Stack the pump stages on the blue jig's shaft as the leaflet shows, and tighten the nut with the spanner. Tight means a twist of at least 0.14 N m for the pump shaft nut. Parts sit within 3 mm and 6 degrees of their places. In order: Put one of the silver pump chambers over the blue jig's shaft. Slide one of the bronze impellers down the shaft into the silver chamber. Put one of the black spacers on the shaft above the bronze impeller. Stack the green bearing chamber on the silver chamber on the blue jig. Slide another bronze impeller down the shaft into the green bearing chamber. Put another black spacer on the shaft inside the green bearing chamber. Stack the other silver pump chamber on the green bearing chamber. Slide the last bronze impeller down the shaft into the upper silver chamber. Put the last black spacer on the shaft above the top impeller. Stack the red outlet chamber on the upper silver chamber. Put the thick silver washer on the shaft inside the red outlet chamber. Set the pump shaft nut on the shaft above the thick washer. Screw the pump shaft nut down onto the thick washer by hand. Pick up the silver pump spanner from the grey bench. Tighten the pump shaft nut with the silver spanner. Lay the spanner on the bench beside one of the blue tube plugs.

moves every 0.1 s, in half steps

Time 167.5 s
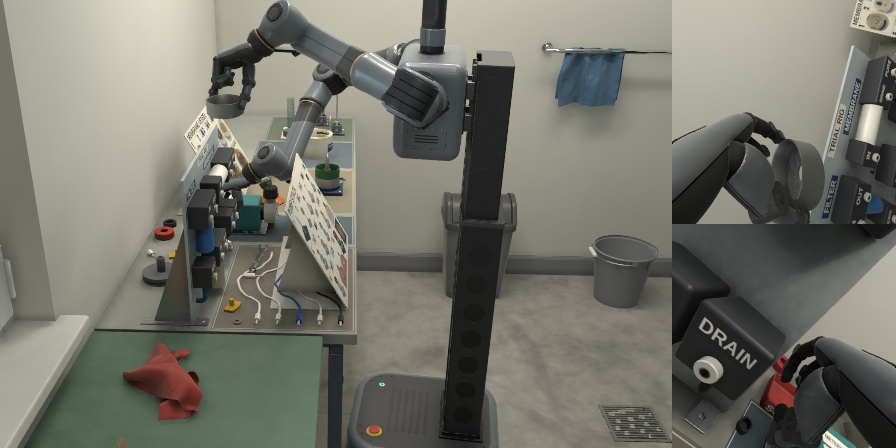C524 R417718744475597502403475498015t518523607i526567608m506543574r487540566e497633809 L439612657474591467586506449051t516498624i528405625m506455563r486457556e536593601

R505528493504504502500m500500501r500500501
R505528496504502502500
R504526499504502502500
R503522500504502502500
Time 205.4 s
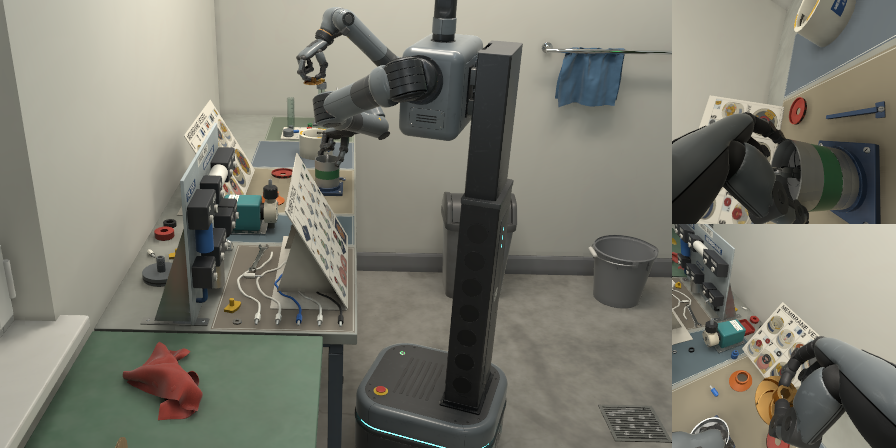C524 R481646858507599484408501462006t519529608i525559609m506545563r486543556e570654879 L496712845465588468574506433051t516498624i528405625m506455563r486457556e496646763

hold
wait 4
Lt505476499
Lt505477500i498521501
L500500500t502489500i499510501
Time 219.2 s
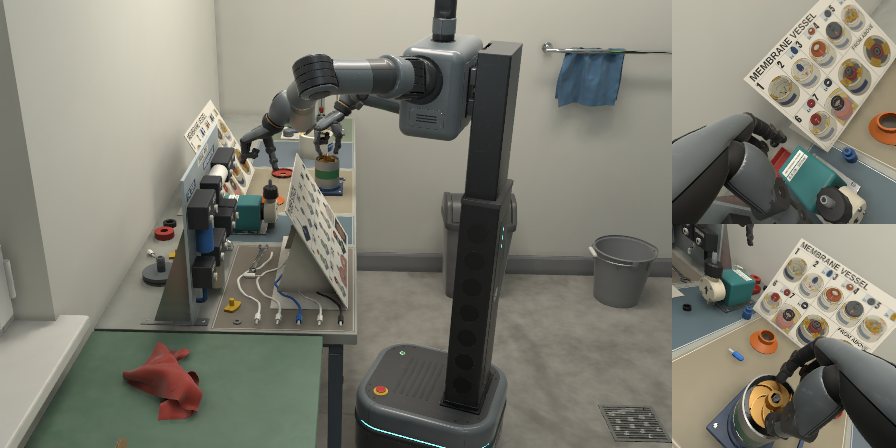C524 R494703847505599485402502481022t517520624i526573625m506544574r487540566e602675861 L444689764500600500593500463067t517510623i529398625m506456575r487460566e488602674

Rt501512497i498481495m500500498r500500498
R500500500499500498500t500502500i500499500m500500501r500500501
Rt501509499i500494499m500500499r500500499
Rt500497501i501509502m500500501r500500501
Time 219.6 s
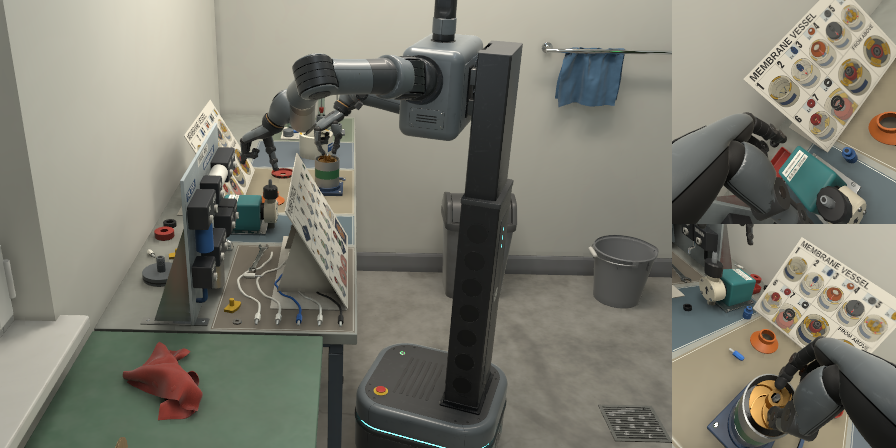C524 R494703847506599485402503481012t517525623i525564624m506544574r487540566e602675861 L444689764500600500593500463067t517510623i529398625m506456575r487460566e488602674

hold
Rt499496501m500500501r500500501
hold
hold
hold
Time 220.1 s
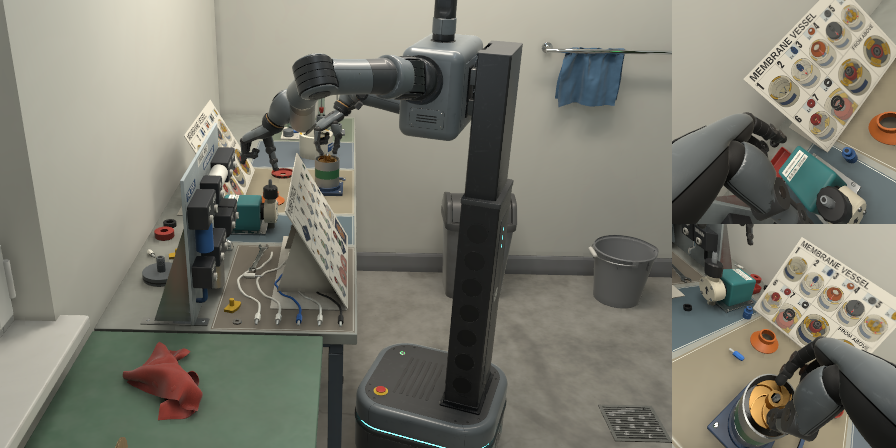C524 R494703847506599485402503481017t517523624i526569625m506544575r487540567e602675861 L444689764500600500593500463067t517510623i529398625m506456575r487460566e488602674

R500502500501500502500
R502508499
R502512499499500503500
R500514500
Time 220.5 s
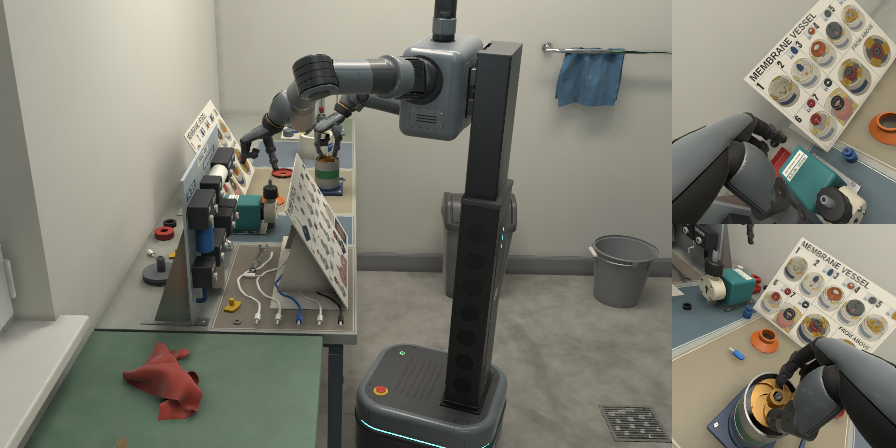C524 R494705847505599485402502481017t517523624i526569625m506544575r487540567e603675861 L444689764500600500593500463067t517510623i529398625m506456575r487460566e488602674

R500514500
R500514500
R502518499
R502520499i500501501
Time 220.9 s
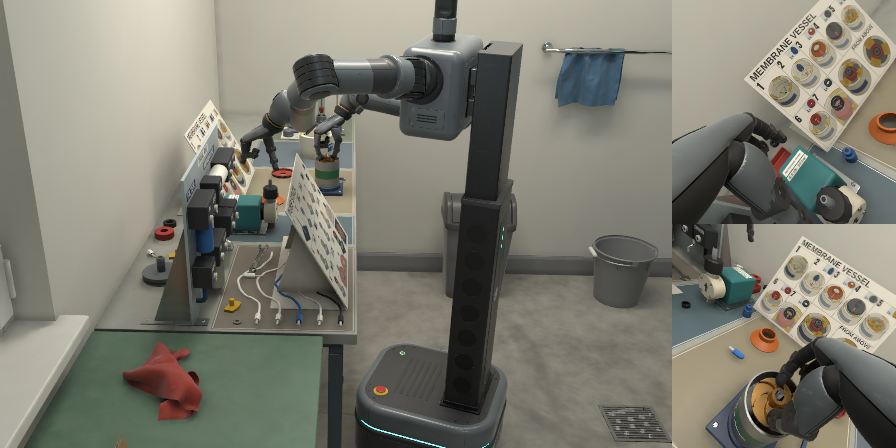C524 R494707847504599484402501482017t516523624i526569624m506544575r487540567e603675860 L444688764500600500593500463067t517510623i529398625m506456575r487460566e488602674

R502522499
R502526499t501501500
R502528499
R502528499
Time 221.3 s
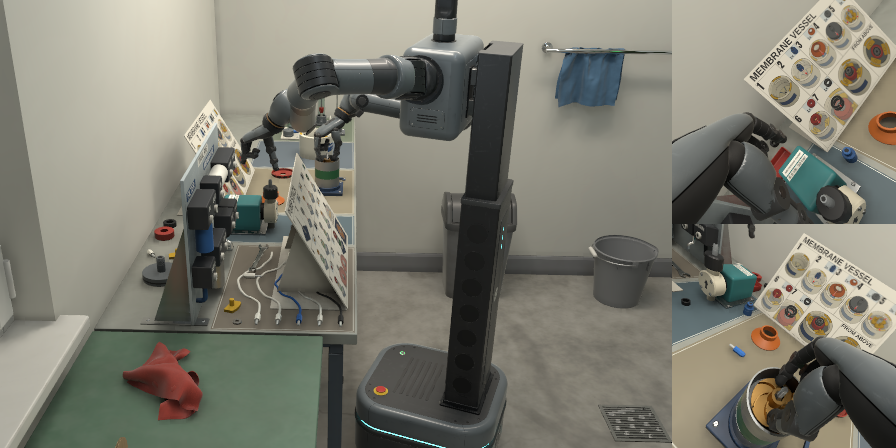C524 R494709847503599485402501481017t516522624i525569625m506544575r487540567e604675859 L444688764500600500593500463067t517510623i529398625m506456575r487460566e488602674

R502524499i500502500
R502524499
R502526499
R504528501i500503501
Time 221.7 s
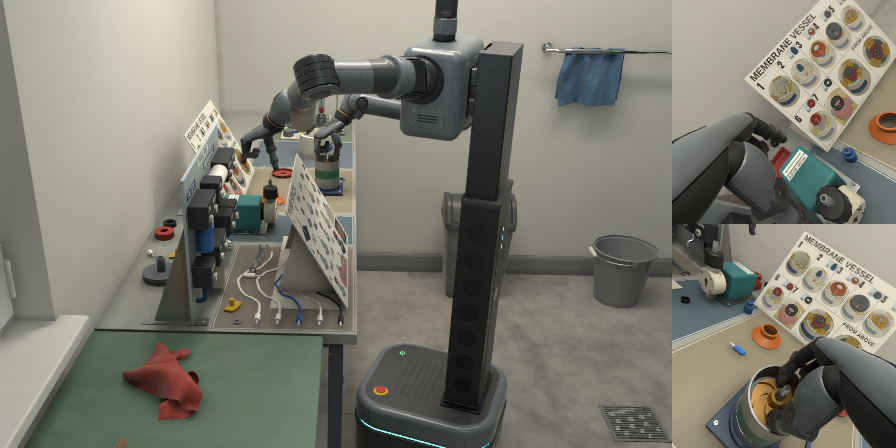C524 R493711847503599485402500482018t516522624i525569624m506544575r487540567e604676859 L445688764500600500593500463067t517510623i529398625m506456575r487460566e488602674

R504532501t501502500
R503534501
R503536501
R504538501i500504501
Rt501503500
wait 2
Rt501503500i500505501
hold
Rt501504501
Ri500505502
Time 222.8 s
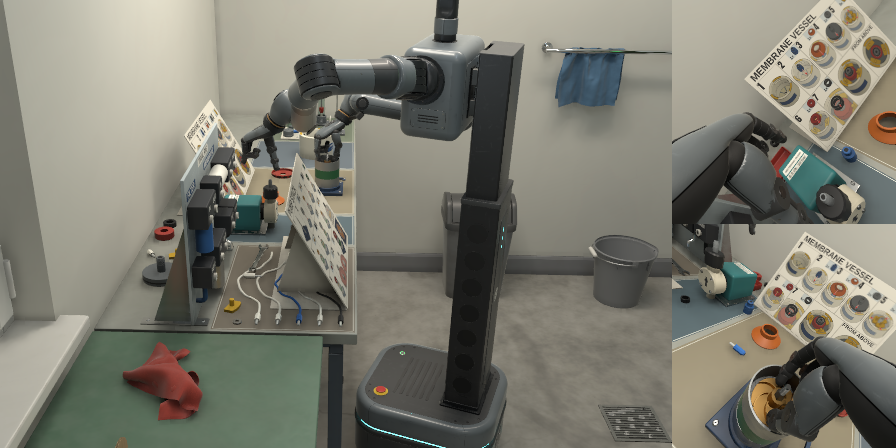C524 R494711847503599485402500481017t517523624i526569624m506544575r487540567e604676859 L445688764500600500593500463067t517510623i529398625m506456575r487460566e488602674

R497502503499500498500t502500501i501509502
R498500501499500496500
R497494499t501497499
R504484499t499497499i500500499
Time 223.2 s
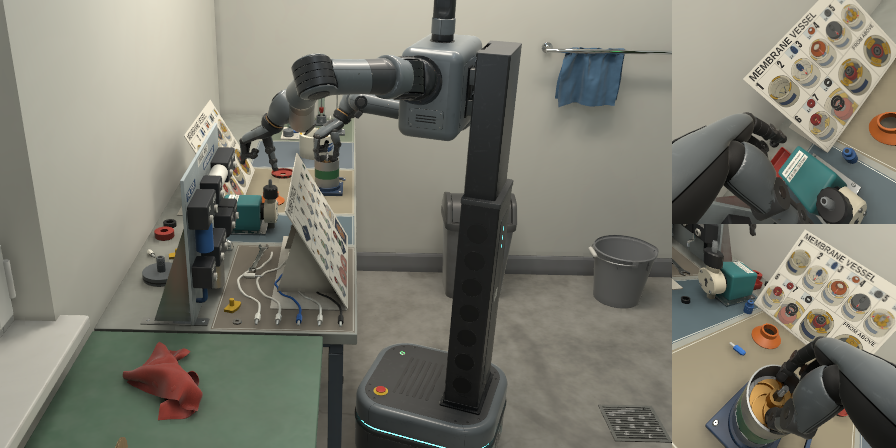C524 R493710847505599484402502481021t518522624i526577626m506544575r487540567e604676860 L444689764501600500593500463067t517510623i529398625m506456575r487460566e488602674

R504464499i500498499
R500442500i500496499
R496440501t499499500
R496454501
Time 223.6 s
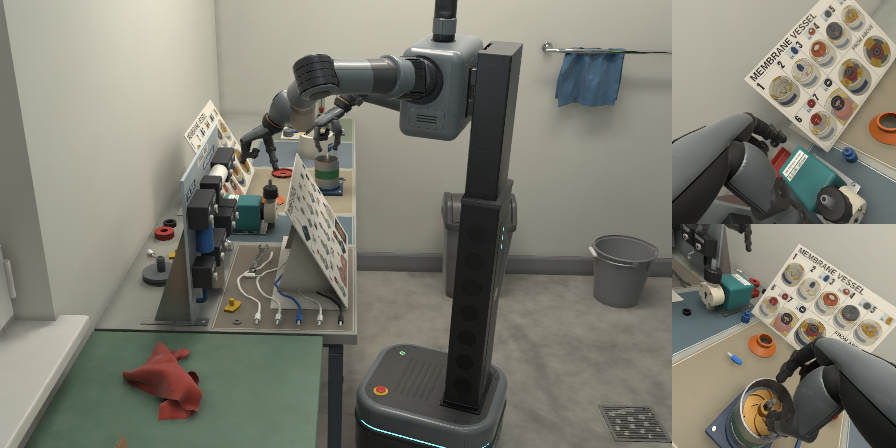C524 R493699847504599485402501482021t517521623i526573625m506544575r487540567e602674862 L444688764500600500593500463067t517510623i529398625m506456575r487460566e488602674

R498472501
hold
hold
hold
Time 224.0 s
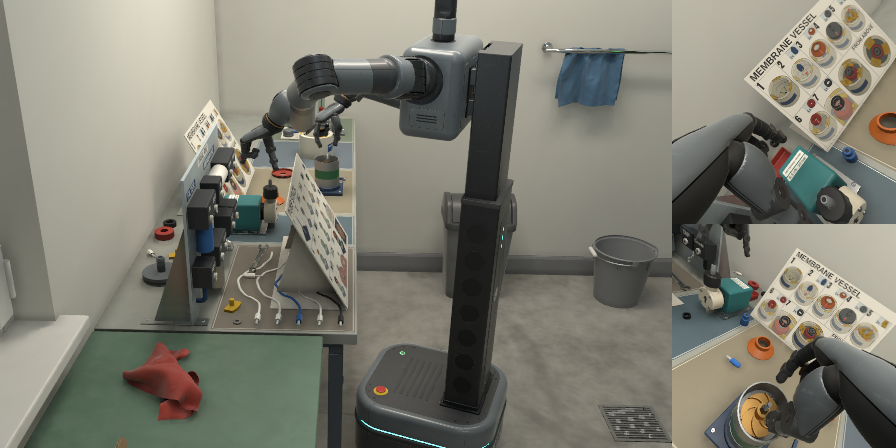C524 R493696847504599485402501481022t517520623i526573625m506544575r487540567e601673863 L444688764500600500593500463067t517510623i529398625m506456575r487460566e488602674

hold
Rt500499500i500501500
R500500500t500492501i501509501
Rt500480501i502521501
Rt500472500i502525500
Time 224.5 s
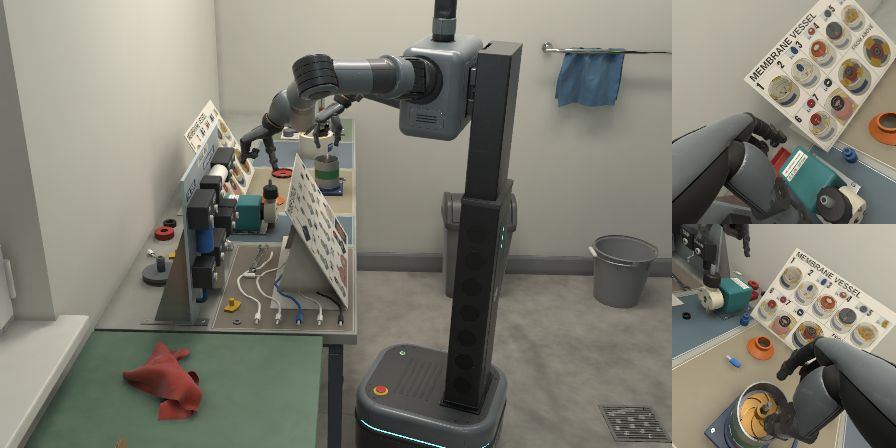C524 R493696847504599485402501481034t517513624i527582626m506544575r487540567e601673863 L444689764500600500593500463067t517510623i529398625m506456575r487460566e488602674

Rt500474497i502523497
Rt500484497
hold
hold
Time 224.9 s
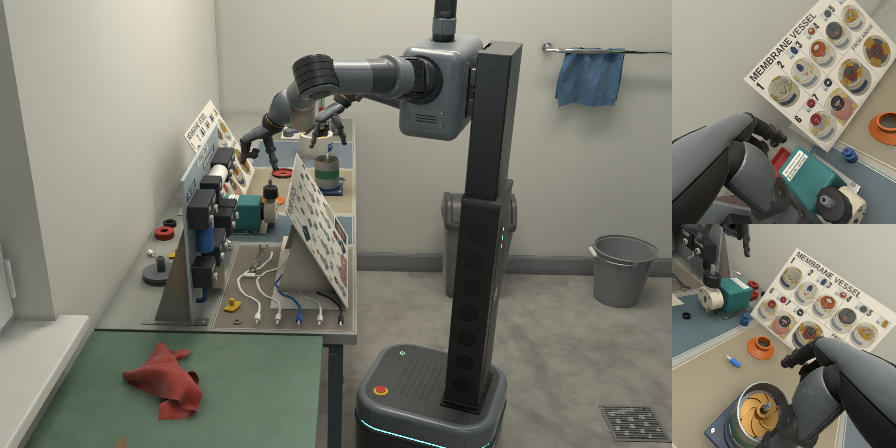C524 R493696847504599485402501481068t517489622i529602625m506544575r487540567e601673863 L444689764500600500593500463067t517510623i529398625m506456575r487460566e488602674

hold
hold
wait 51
R502502489500498500500t500512502i499495501
R505508473503494501500t500517500i499490500
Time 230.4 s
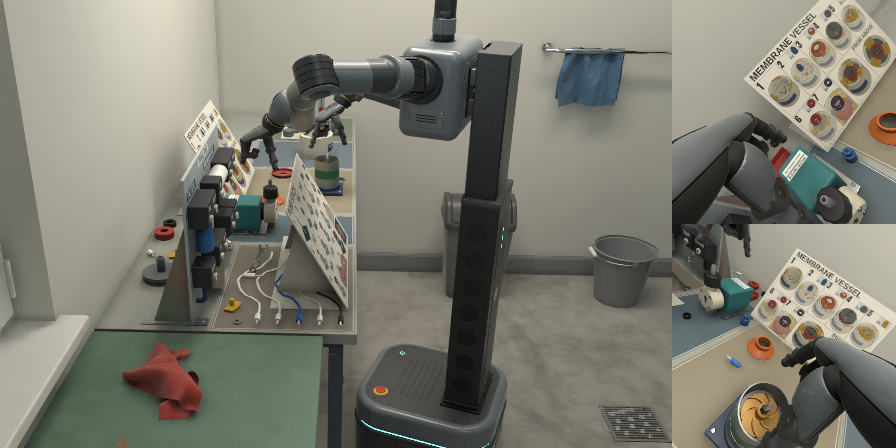C524 R494697846504599485402501481067t517489622i529602625m506544575r487540567e601673863 L444689764500600500593500463067t517510623i529398625m506456575r487460566e488602674

R510516448505484502500t500517496i499490500
R512520426506476504500t500513491i499493499
R516526406508466506500t501513486i500492493
R518530392511458509500t500511489i499489487
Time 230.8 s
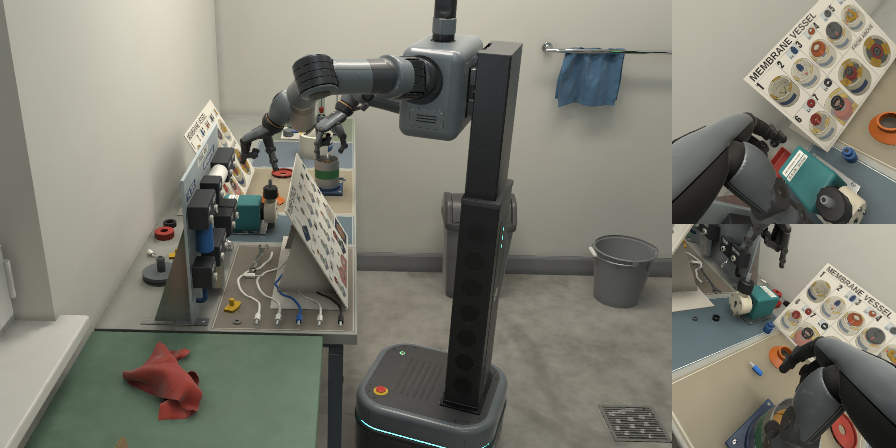C524 R496701831504599490407500464039t517510615i527589624m506544575r487540567e602675861 L444689764500600500593500463067t517510623i529398625m506456575r487460566e488602674

R520532392513452512500t500511493i499489485
R518530394511448513500t500508497i499490489e490508491
R516528399509448514500i499490495e482510491
R509528404507450514500t501505499i500497500m500500499r500500499
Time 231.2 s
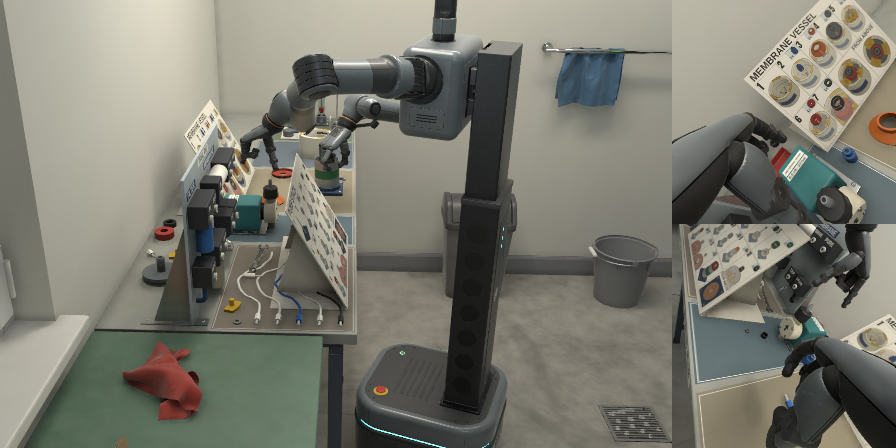C524 R500708808496600500427497432021t517522608i526574609m506544575r487540567e599676859 L444689764500600500593500463067t517510623i529398625m506456575r487460566e488602674

R492530410506450517500t499500500i500499500m500500501r500501500
R472530414504448518500t500498500i500498499m500499500r500501500
R454530421504448518500t500505498i499489496m500500498r500500498
R438530426501450516500t500499500i500498500m500500499r500499500
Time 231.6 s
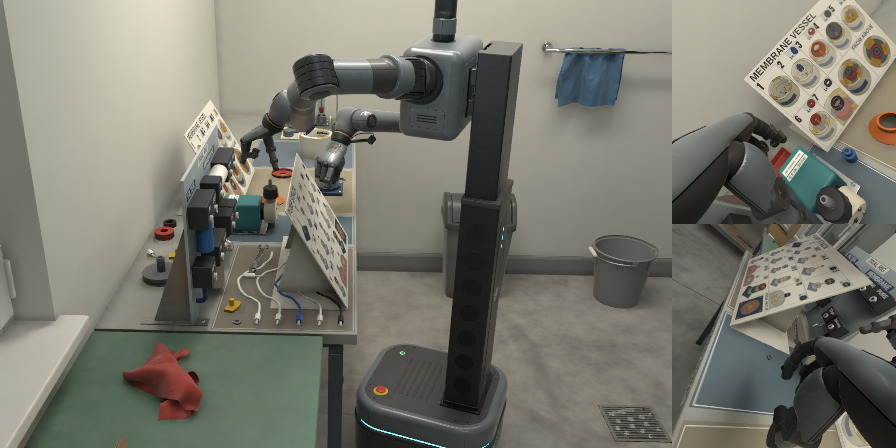C524 R495715790483599501459494409017t517523607i526569608m506543575r487541566e585678858 L444688764500600500593500463067t517510623i529398625m506456575r487460566e488602674

R428532426500450517500t500504500i500497500e397498477
R425532424498450518500t500498501i500504502m500500501e395494466
R425532424497456516500m500500501
R428532427496462514500i500502501
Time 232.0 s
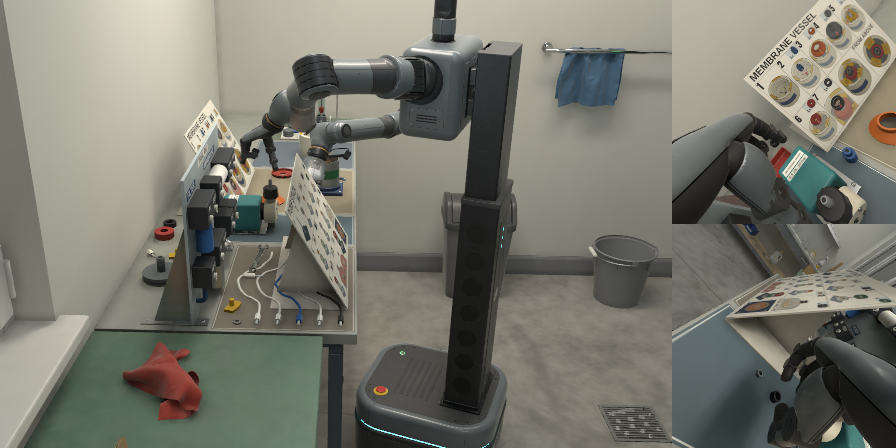C524 R479722773472596492496491401016t517524607i526569609m506544574r487540566e562676851 L444689764500600500593500463067t517510623i529398625m506456575r487460566e488602674

R441538440495474510500
R455542454496484506500
R472538474
R488528489
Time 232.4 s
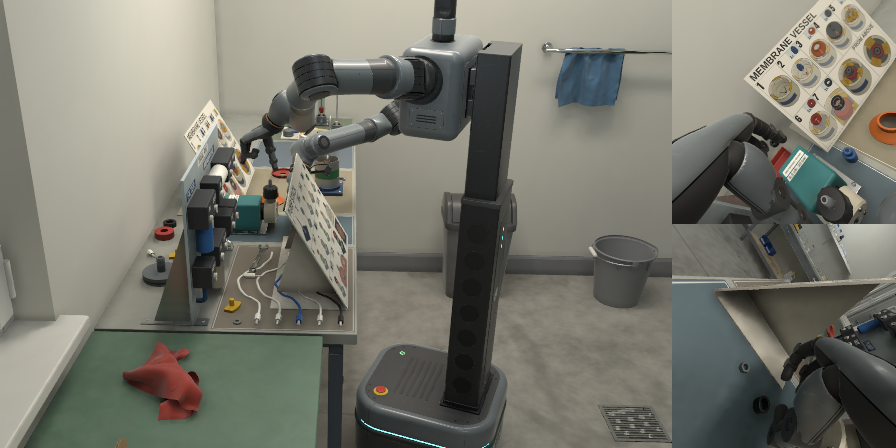C524 R468731762470594486511489401017t517523607i526570609m506544575r487540566e550674842 L444689764500600500593500463067t517510623i529398625m506456575r487460566e488602674

R497514499
R500504500
hold
hold
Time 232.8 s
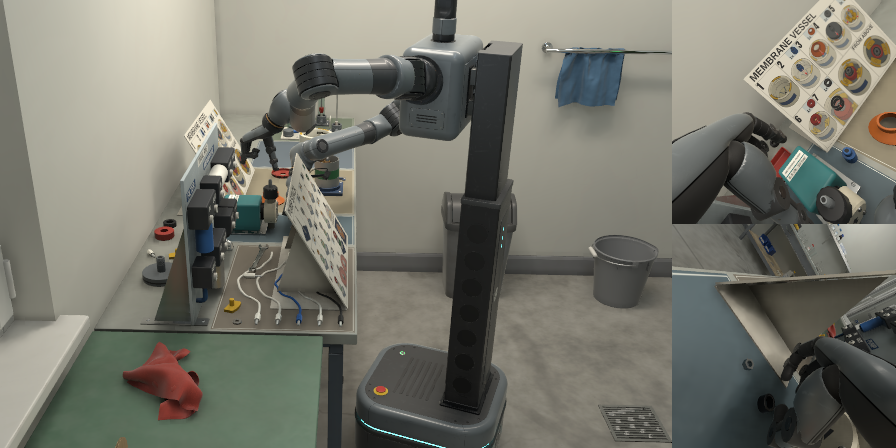C524 R468733762469594486510489401017t517523607i526570609m506544575r487540566e550674841 L444689764500600500593500463067t517510623i529398625m506456575r487460566e488602674

hold
R501502504
R501504508
R501504510
R503504508
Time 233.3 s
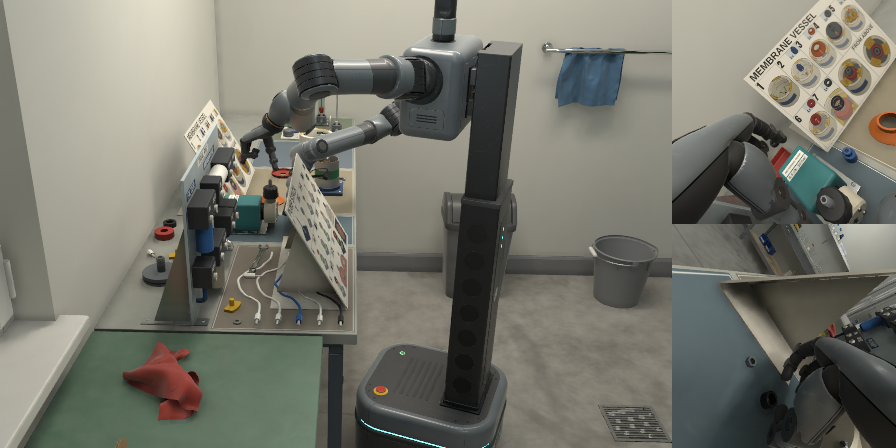C524 R468733763469594486510489401017t517523607i526570609m506544575r487540566e550674841 L444689764500600500593500463067t517510623i529398625m506456575r487460566e488602674

R502506506
R501508504
R501510504
R501510502
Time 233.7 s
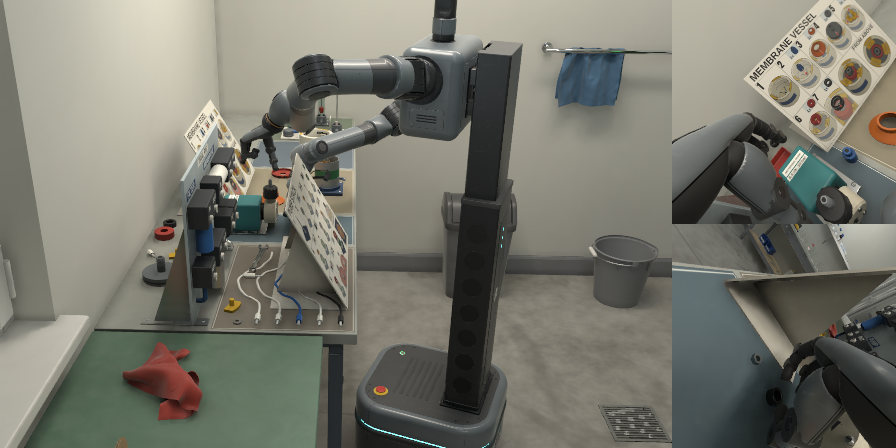C524 R468735764469594486510489401017t517523607i526570609m506544575r487540566e551675841 L444689764500600500593500463067t517510623i529398625m506456575r487460566e488602674

R500510500
R500510500
R500510500
R500510500
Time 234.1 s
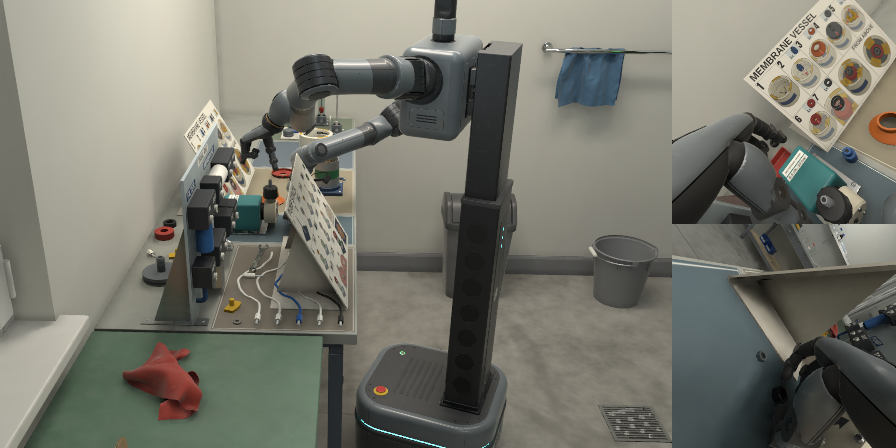C524 R468737764469594486510489401017t517523607i526570609m506544575r487540566e550675841 L444689764500600500593500463067t517510623i529398625m506456575r487460566e488602674

R502510499
R502510499
R500512500
R500498500
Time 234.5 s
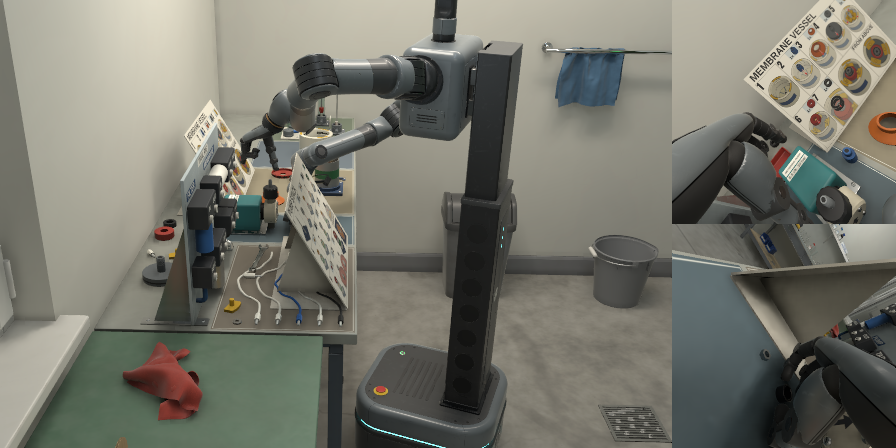C524 R468739764469594486510489401017t517523607i526570609m506544575r487540566e550675840 L444688764500600500593500463067t517510623i529398625m506456575r487460566e488602674

R500498500
hold
hold
hold
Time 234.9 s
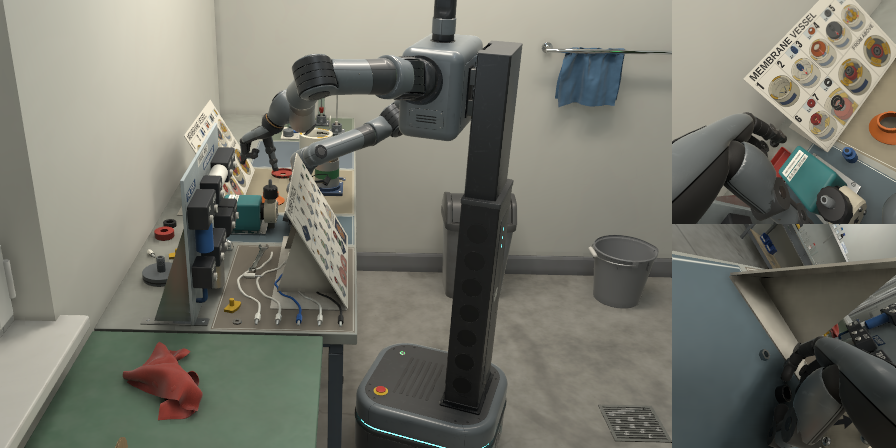C524 R468738764469594486510489401017t517523607i526570609m506544575r487540566e550675840 L444689764500600500593500463067t517510623i529398625m506456575r487460566e488602674

hold
R500496500t500499501
R500494500t500502501i500497500
Rt500505500i500495500
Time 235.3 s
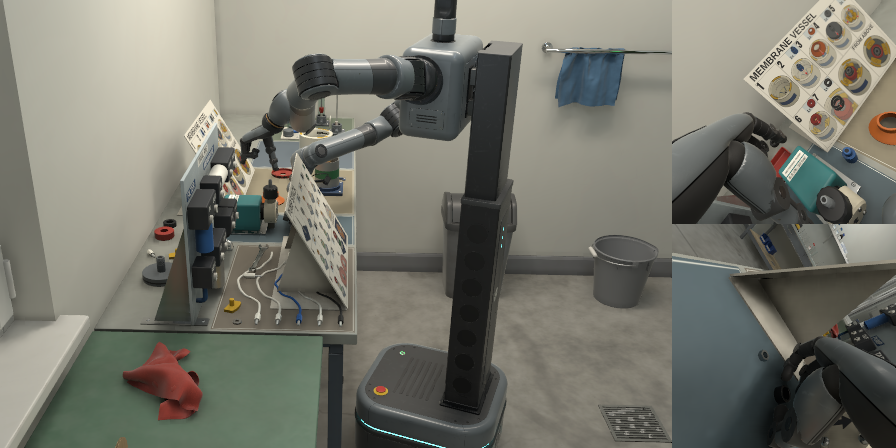C524 R468738764469594486510489401017t517523608i526569609m506544575r487540566e551675840 L444689764500600500593500463067t517510623i529398625m506456575r487460566e488602674

Ri500495500
Ri500495500
Ri500495500
Rt500501500i500495500
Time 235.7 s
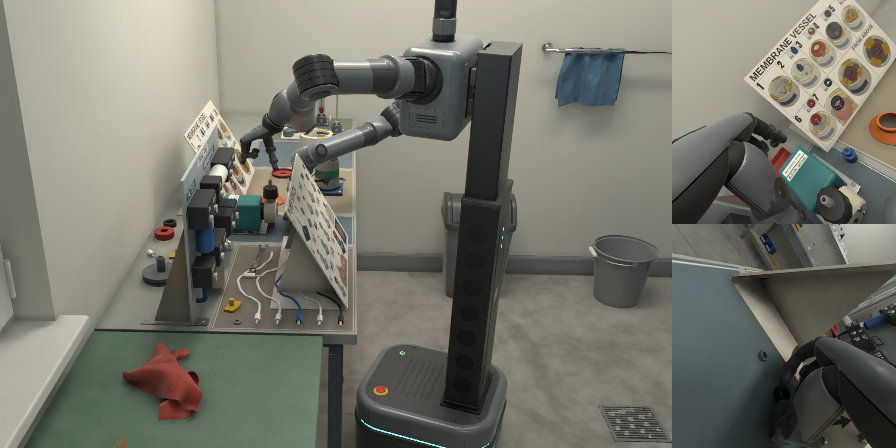C524 R468738764469594486510489401009t517528607i525564609m506544575r487540566e551675841 L444689764500600500593500463067t517510623i529398625m506456575r487460566e488602674

Rt500502500i500495500
Rt500503500i500495500
Rt500501499i500498498
Rt501503498i500496497m500500498r500501498
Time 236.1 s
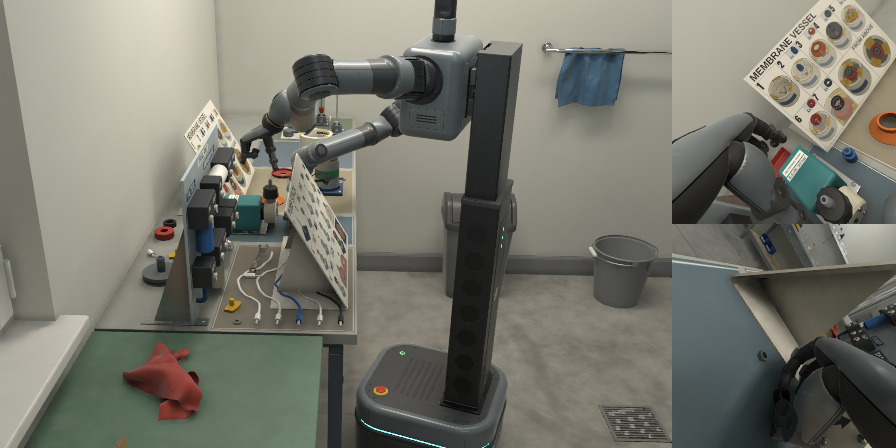C524 R468738764469594486510489401006t517529608i525559610m506544575r487540566e551675841 L444689764500600500593500463067t517510623i529398625m506456575r487460566e488602674

Rt501506497i499494496m500500497r500500497
hold
Rt501506498m500500497r500500497
Rt501504499i500495498m500500497r500500497
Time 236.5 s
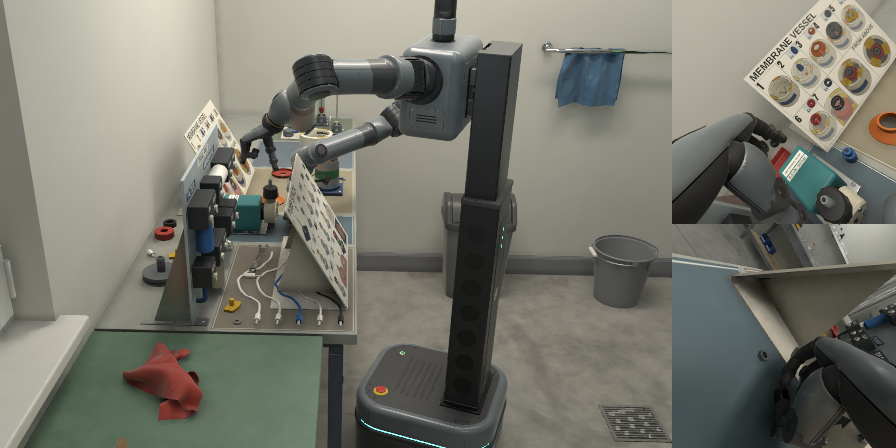C524 R468738764469594486510489401006t517529607i525560609m506544572r487540563e551675841 L444689764500600500593500463067t517510623i529398625m506456575r487460566e488602674

Rt501503499i500496498m500500497
Rm500500497r500500497
Rm500500497r500501498
R500498500
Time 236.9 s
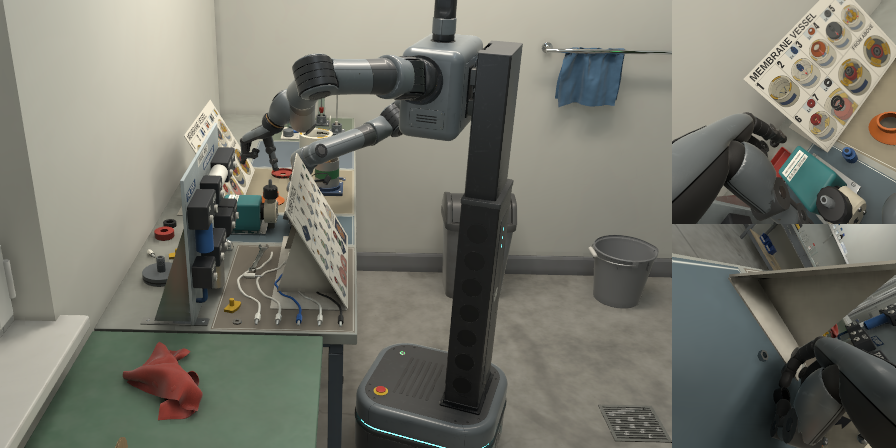C524 R468738764469594486510489401006t517529607i525559609m506544568r487540560e551675841 L444689764500600500593500463067t517510623i529398625m506456575r487460566e488602674

R500488500
R501474502
R503462508
R507456519
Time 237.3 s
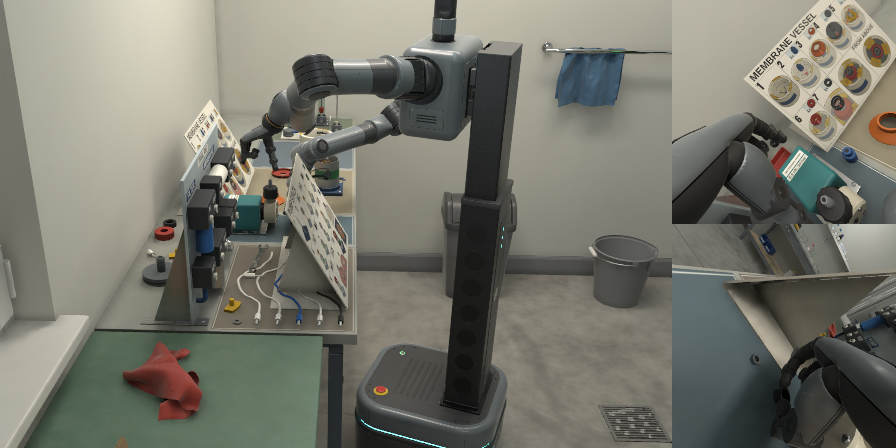C524 R469733765469594486510489401006t517529607i525559609m506544567r487541559e551674843 L444689764500600500593500463067t517510623i529398625m506456575r487460566e488602674

R512456540502496499500
R517458562500490500500m500501499r500501499
R522458583500486500500t501504499i499495498
R525458597500482500500t501505498i499494497m500501498r500501498
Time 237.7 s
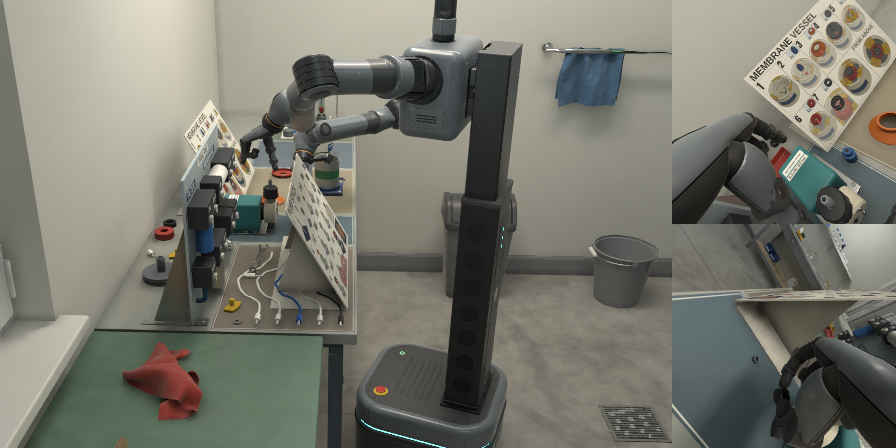C524 R472723777470594485516489402006t517529607i525559609m506545566r487542559e555671854 L444689764500600500593500463067t517510623i529398625m506456575r487460566e488602674

R528458605499478498500t501506498
R528458607499476498500t502507497i500493496m500500498
R528456607499474498500t502508497i500492496r500501499
R528456607499472498500
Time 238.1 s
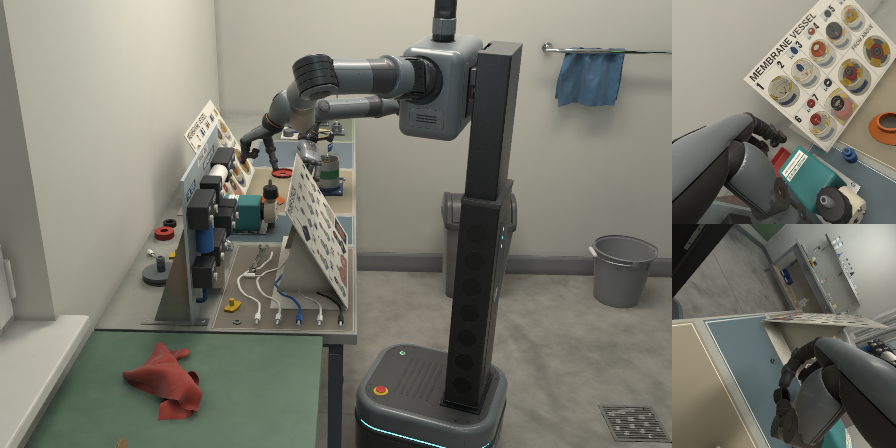C524 R478714800473594480533489406006t517529607i525559609m506545564r486542557e561664867 L444689764500600500593500463067t517510623i529398625m506456575r487460566e488602674

R528456607499472498500
R529458608500474500500
R529458608500476500500
R528458605499478498500
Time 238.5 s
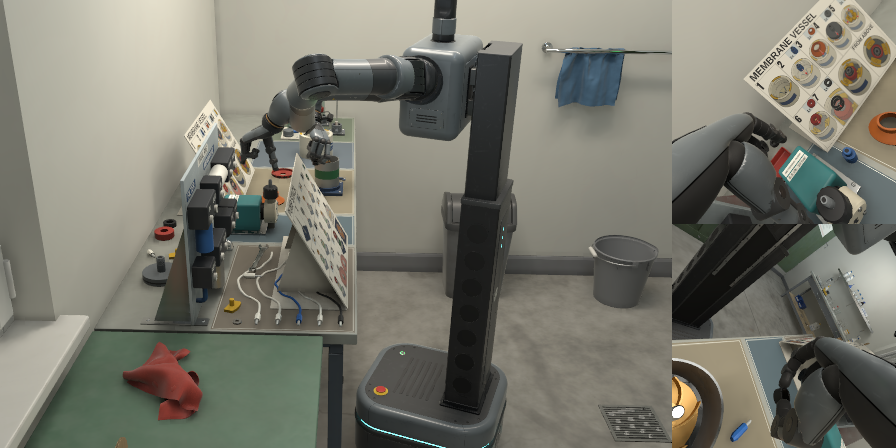C524 R485704823477594475550490414006t517529607i525559609m506545564r486543557e565656877 L444689764500600500593500463067t517510623i529398625m506456575r487460566e488602674

R525464595499482498500
R522474581501488497500
R515492554
R508508529t502506497i500493496
